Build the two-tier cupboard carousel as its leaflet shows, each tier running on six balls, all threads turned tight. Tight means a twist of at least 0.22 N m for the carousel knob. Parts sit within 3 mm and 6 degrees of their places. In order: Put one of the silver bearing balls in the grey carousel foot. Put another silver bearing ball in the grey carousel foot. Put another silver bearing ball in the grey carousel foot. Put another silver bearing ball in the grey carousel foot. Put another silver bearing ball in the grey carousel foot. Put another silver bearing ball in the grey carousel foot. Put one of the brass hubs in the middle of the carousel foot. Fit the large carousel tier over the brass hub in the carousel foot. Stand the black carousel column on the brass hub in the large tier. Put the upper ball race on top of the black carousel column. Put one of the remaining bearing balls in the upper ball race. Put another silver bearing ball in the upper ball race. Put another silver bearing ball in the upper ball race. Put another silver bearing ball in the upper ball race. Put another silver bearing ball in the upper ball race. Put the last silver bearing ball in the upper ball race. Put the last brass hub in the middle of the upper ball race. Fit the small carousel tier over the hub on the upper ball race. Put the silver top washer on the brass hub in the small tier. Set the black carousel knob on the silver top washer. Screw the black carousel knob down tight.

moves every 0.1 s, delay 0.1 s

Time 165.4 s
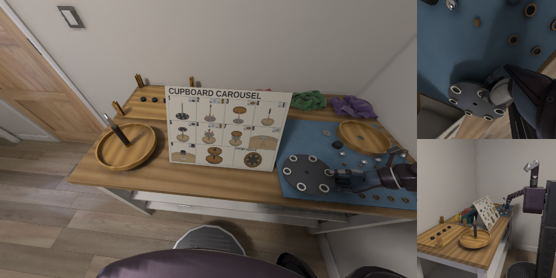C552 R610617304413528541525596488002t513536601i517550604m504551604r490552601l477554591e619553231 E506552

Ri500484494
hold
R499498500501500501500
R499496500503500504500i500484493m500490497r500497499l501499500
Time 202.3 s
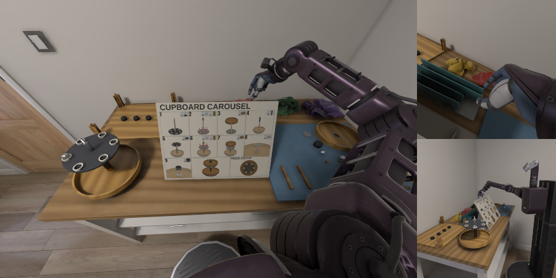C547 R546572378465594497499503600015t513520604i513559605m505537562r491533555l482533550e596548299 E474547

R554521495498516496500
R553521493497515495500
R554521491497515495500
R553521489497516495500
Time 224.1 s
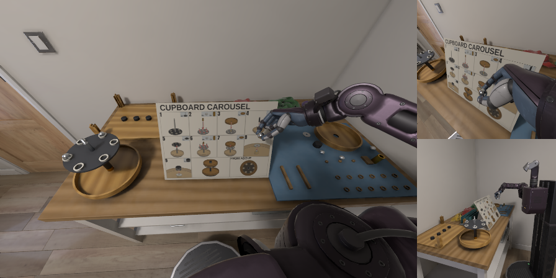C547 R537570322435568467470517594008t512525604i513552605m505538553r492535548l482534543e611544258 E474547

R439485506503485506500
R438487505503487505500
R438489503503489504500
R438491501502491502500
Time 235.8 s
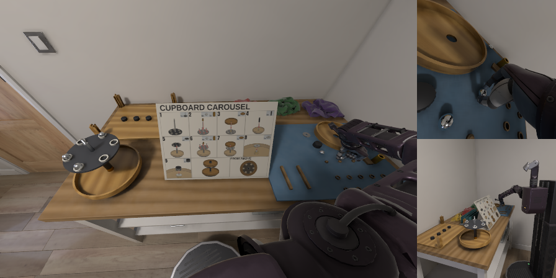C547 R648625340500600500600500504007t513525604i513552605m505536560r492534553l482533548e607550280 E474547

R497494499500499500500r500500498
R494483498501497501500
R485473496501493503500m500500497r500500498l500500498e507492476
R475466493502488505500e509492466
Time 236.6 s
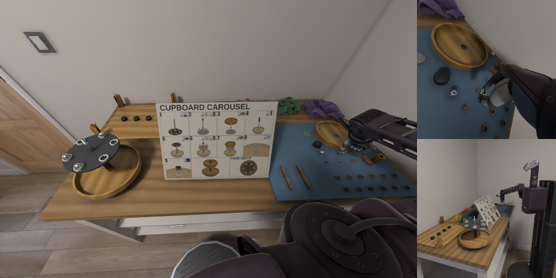C547 R636609337493600502597506525007t513525604i513552605m506537555r492534550l483533545e611545264 E474547

R460472492504481508500m500501499r500501499l500501499
R460473492504481508500
R460474493504481508500
R459475493504481508500
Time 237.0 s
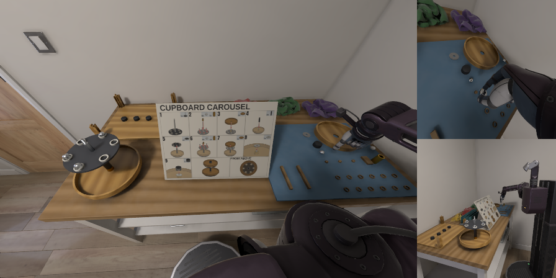C547 R620598334482598504586514549007t513525604i513552605m506537553r492534548l482534543e611542252 E474547

R458475494504481508500e499502484
R457476495504481508500r500501499l500501500e500506486
R457477496504481508500
R456478496504480509500
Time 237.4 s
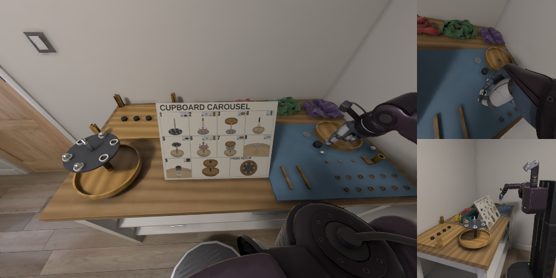C547 R604588331471596504569518570007t513525604i513552605m506538553r492535548l482534543e611542245 E474547

R455479497503480509500
R453479498503481508500
R452481500503481508500
R451482500503481508500e502509513
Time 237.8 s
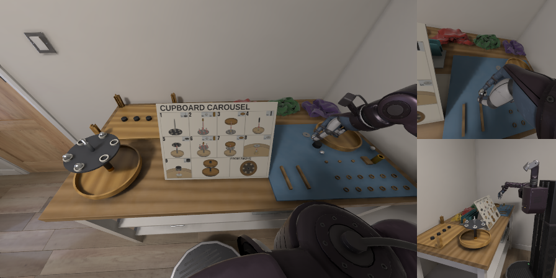C547 R586579330461592499546520586007t513525604i513552605m506538553r492535547l482535543e611543244 E474547

R449482501503480508500e502509519
R448483501503480508500e502509522
R446485502503481507500
R445486502503481507500
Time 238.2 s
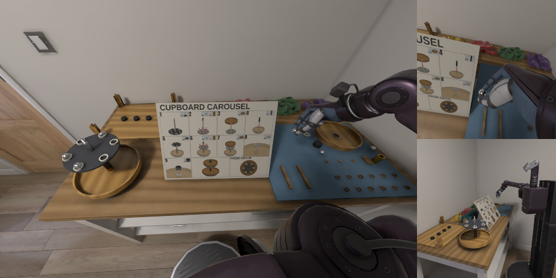C547 R567572329453588492519519596007t513525604i513552605m506538553r492535547l482535543e612546251 E474547

R443487503503480507500
R442488503503480506500
R440489502503481506500
R439490501503481505500
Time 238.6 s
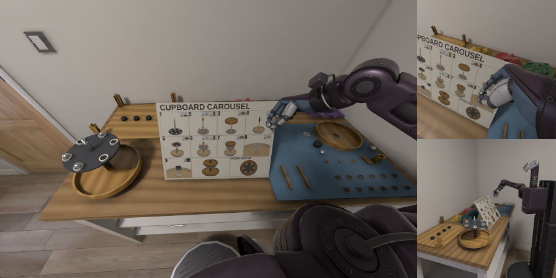C547 R545566330449584482491516598007t513525604i513552605m506538553r492535547l482535543e611547265 E474547

R439491500504481504500
R439492500504482504500
R439492499504483503500
R439493498505483502500
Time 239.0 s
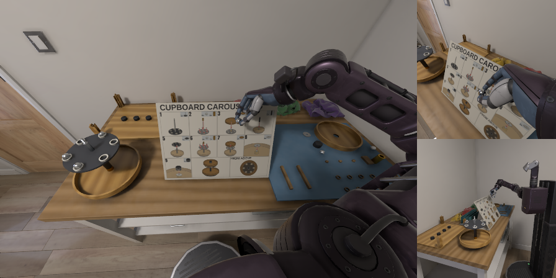C547 R521562329450582473465510593007t513525604i513552605m506538553r492535547l482535543e605548286 E474547

R439495497506483502500e464503550
R439497495506483501500e459501547
R439498494505484500500e455499544
R439499493506484500500
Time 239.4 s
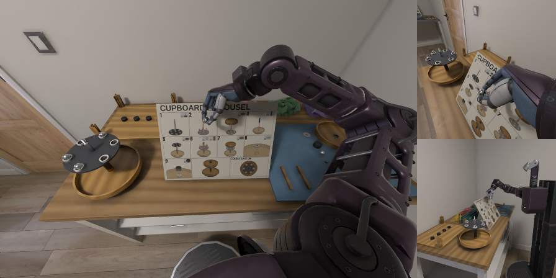C547 R497561328456584467444503583007t513525604i513552605m506538553r492535547l482535543e590550307 E474547

R439500493506484499500
R439501492506484499500
R439503491506485499500
R440504491506485498500
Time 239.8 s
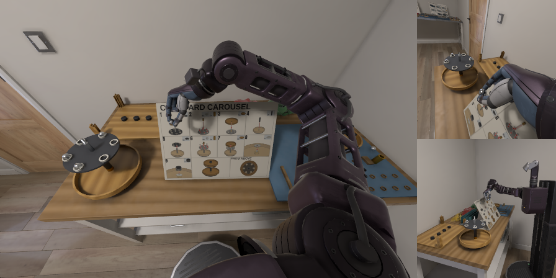C547 R473561325465587465426498568007t513525604i513552605m506538553r492535547l482535543e568549323 E474547

R440506490506485497500
R440508489506485497500e439497511
R442510489506486498500e443497505
R446512489505487498500
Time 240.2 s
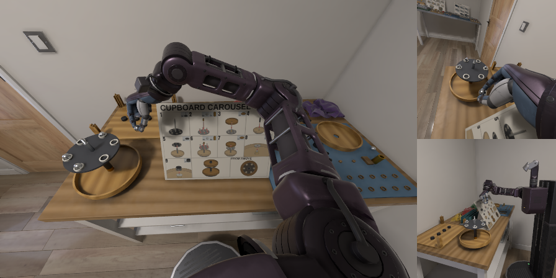C547 R449564321477591465414497550007t513525604i513552605m506538553r492535547l482535543e543549330 E474547

R451515490505488497500
R455517491504489497500
R461521493504491497500
R468523494503493498500
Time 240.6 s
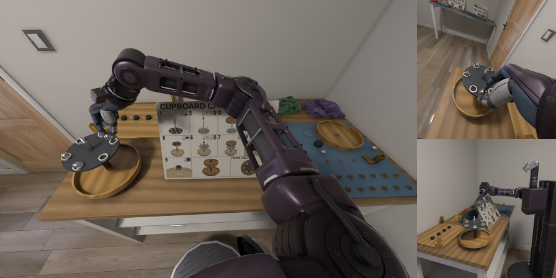C547 R430568317487594467406498534007t513525604i513552605m506538553r492535547l482535543e522548329 E474547

R476524495502495499500
R484525496502496499500
R490523498
R494521498501499500500
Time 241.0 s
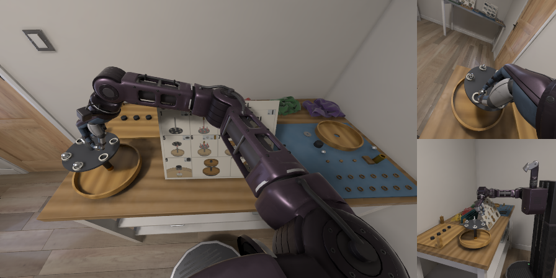C547 R419578316492595469403500525007t513525604i513552605m506538553r492535547l482535543e511552326 E474547

R497517499t501505499i501495499
R499513499t500501500i500499500e501503500
R500508499t500498500i500502500e500502500
Rt500496500i500504500e500501500
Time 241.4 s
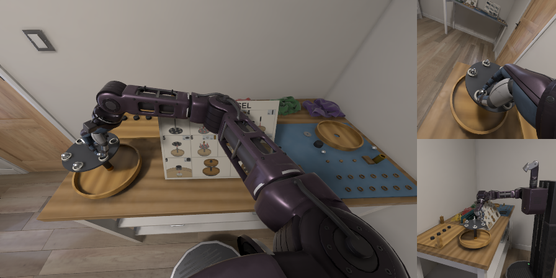C547 R418585315492595470403500524008t513525605i513553606m506538553r492535547l482535543e510556326 E474547

Rt500494500i500506500m500500502r500500501l500500501
Rt500496500i500505500m500498503r500497503l500500503
Rt500498500m500498506r500499505l500499503
Rm500499506l501498504
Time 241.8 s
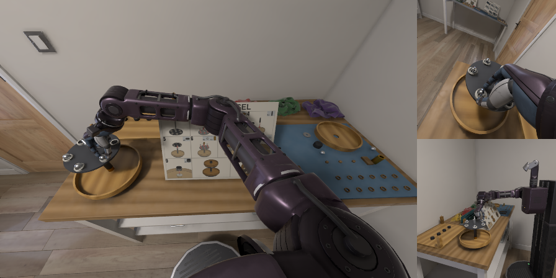C547 R418587315492595470403500525016t513520605i513558606m506537554r492535548l482535544e510558326 E474547

Rm500500505r500500503l500499503
R500499498i500499500m500501504l500500501
R501500497m500500502r500500502l500500501
R501500497m500501501r500500502l500500501
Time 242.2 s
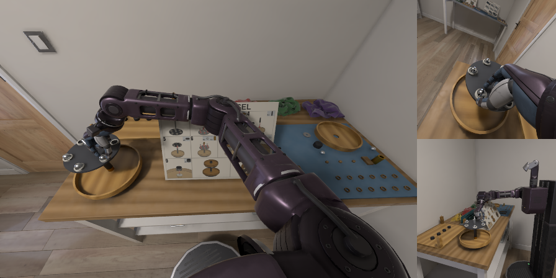C547 R418587315492595470403500525016t513519605i513559606m506536561r492534553l482534548e510558326 E474547

Rm500500501
R500499498r500500502l500500501
Rl501499502
hold
R501492499
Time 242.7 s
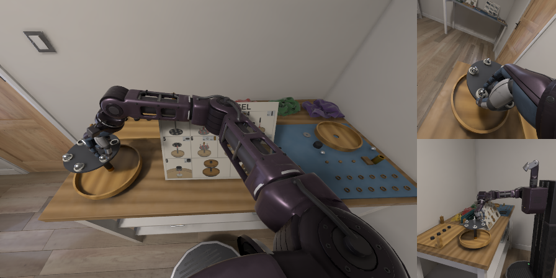C547 R418587315492595470403500525015t513519605i513558606m506536562r492534555l482533550e510558326 E474547

R504480499
R516470500500502500500
R530466502500505501500
R543468505500508502500
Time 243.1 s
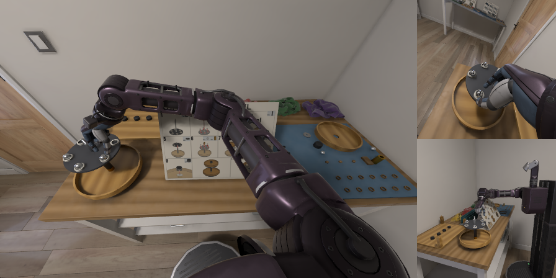C547 R424577316491595470404499528015t513520605i513558606m506536562r492534556l482533550e516553328 E474547

R551472506499509502500e550485508
R555479506498510502500
R557482506497511502500
R558485506497511502500
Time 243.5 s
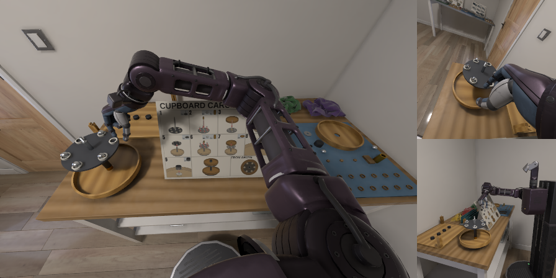C547 R442567318484594470408497539015t513520605i513558606m506536562r492534556l482533550e532547330 E474547

R559489506496511502500
R559492506495511503500
R559494507494512503500e565503481
R560497507493512503500e566501473
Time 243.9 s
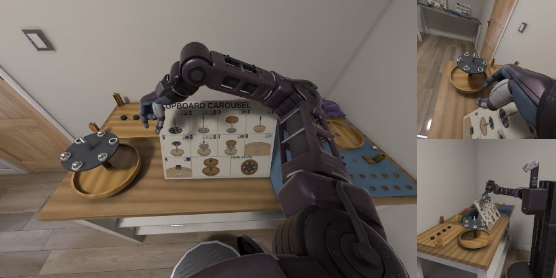C547 R465563321475592469415495553015t513520605i513558606m506536562r492534556l482533550e556548327 E474547

R560500506493512503500
R561502505493513503500
R560502505493513503500
R560504504492514502500
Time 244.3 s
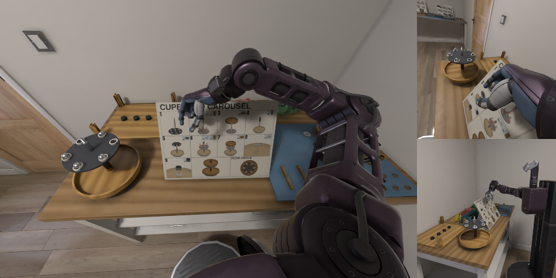C547 R489563324465587466427497568015t513520605i513558606m506536562r492534556l482533550e581550315 E474547

R559505504493514501500
R559505503494514500500
R558505502495514499500
R559506501496515497500
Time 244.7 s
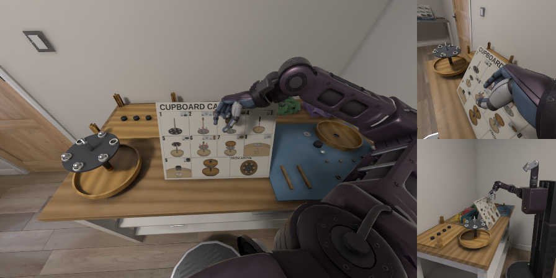C547 R513565326456583466441502581015t513520605i513558606m506536562r492534556l482533550e600549294 E474547

R558505500497516496500
R558505499498517495500
R558505499499517494500
R558507500499517493500e508496452
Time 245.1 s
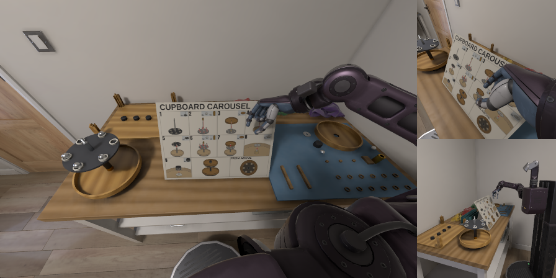C547 R537567326453584474461507592015t513520605i513558606m506536562r492534556l482533550e610546271 E474547

R558509500499518493500e504496456
R556510501500518492500e501496463
R555512503500519491500e499495469
R553514505500519491500e498495476
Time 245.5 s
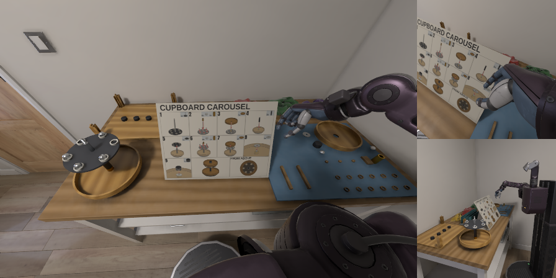C547 R563572327457589486489511599015t513520605i513558606m506536562r492534556l482533550e611544250 E474547

R552517506500519491500e498495479
R550518507499518490500
R549521509499518490500
R546523511499518490500
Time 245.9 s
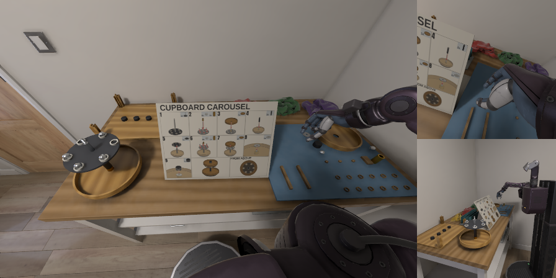C547 R582579330464593494513511598015t513520605i513558606m506536562r492534556l482533550e611542244 E474547

R545525513499518490500
R544527515498518490500
R544530517498518489500e502501518
R542531518498518489500
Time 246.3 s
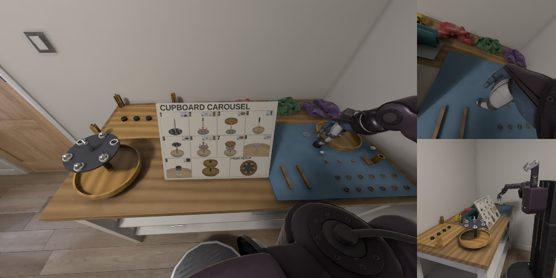C547 R601589335475597499538511592015t513520605i513558606m506536562r492534556l482533550e611539245 E474547

R541532519498518489500
R539533519498517490500
R537534519498517490500
R533533518499515490500
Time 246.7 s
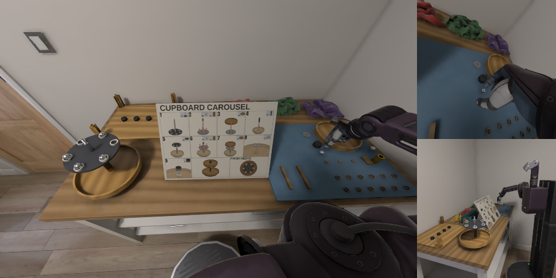C547 R621604342490600500563506578015t513520605i513558606m506536562r492534556l482533550e611542258 E474547

R527529515499513491500
R519523512500509494500
R511519508500506496500
R505513505
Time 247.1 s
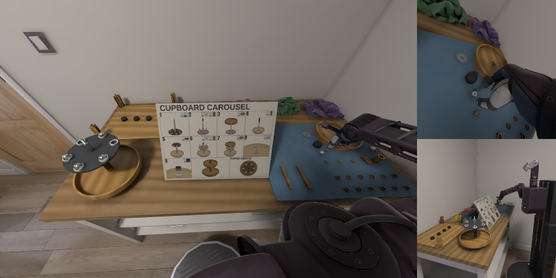C547 R630614346498600500573501569015t513520605i513558606m506536562r492534556l482533550e610544266 E474547

R501507503
R499502501500500499500
hold
R498500500
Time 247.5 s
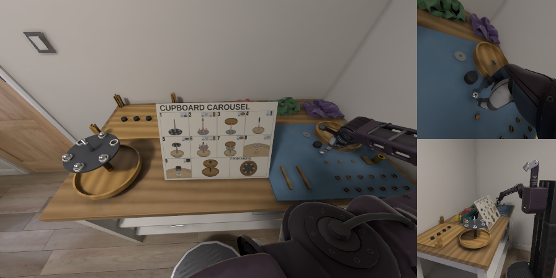C547 R631616347500600500574500568015t513520605i513558606m506536562r492534556l482533550e610545269 E474547

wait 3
R498499500
R497499501
R497499502
hold
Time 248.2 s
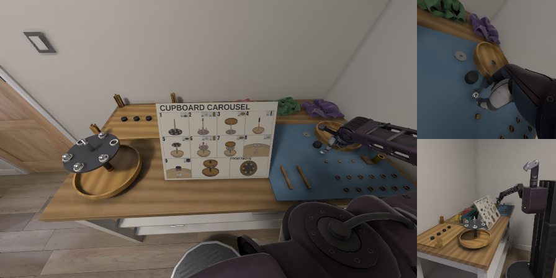C547 R631617347500600500574500568015t513520605i513558606m506536562r492534556l482533550e610545269 E474547

hold
hold
R499508500500501500500
R499516500
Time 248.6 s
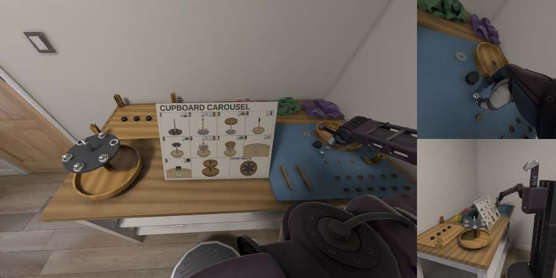C547 R631617348500600500574500568015t513520605i513558606m506536562r492534556l482533550e610546269 E474547

R499520500
R499517500t500505500i500493500
R499511499
R499506499t500505500i500493500
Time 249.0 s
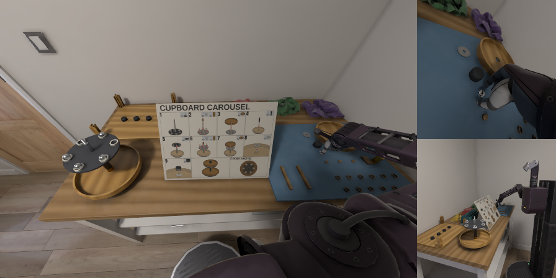C547 R631623348500600500574500567014t513520605i513557606m506536562r492534556l482533550e609547272 E474547

Rt500505500i501493500
Rt500502499i501495498
R499500500t500507498i501491497m500500498r500500498l500500498
Rt501511496i502489495m500500497
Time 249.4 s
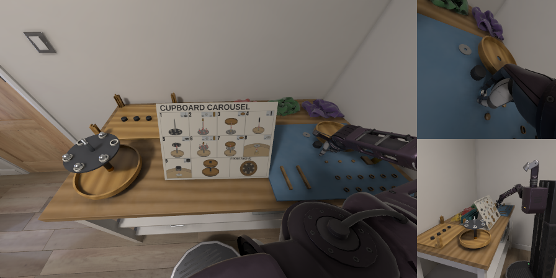C547 R631625348500600500574500567008t513524605i513551607m506536562r492534556l482533550e609547273 E474547

Rr500500497
Rt502512497i502490497m500500497l501500498
Rt501511497m500500497r500500498
R497493501r500500498l501500498
